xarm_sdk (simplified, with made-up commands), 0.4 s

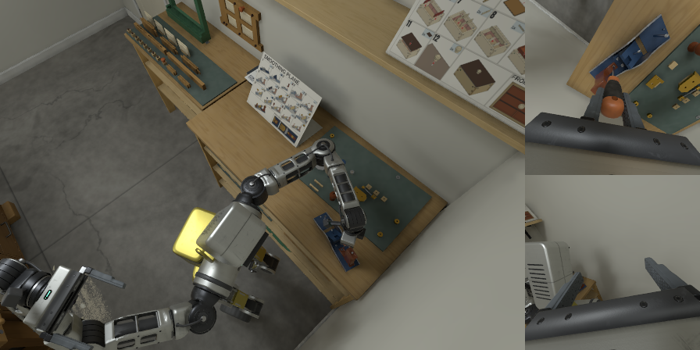R -39 -273 683, 97 6 -24, 8 -99 7, 110. L 427 218 187, 11 0 -99, 4 100 0, 31. Base. Camera 314 -164 1321, -23 41 -88, 93 37 -7
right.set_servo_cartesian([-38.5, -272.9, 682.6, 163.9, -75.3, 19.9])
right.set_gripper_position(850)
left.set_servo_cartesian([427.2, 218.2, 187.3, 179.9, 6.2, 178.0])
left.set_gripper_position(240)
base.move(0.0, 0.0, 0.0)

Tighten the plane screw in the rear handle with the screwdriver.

right.set_servo_cartesian([-38.8, -272.8, 682.8, 163.9, -75.3, 20.0])
left.set_servo_cartesian([427.1, 217.8, 191.7, 179.8, 5.7, 219.6])
left.set_gripper_position(3)
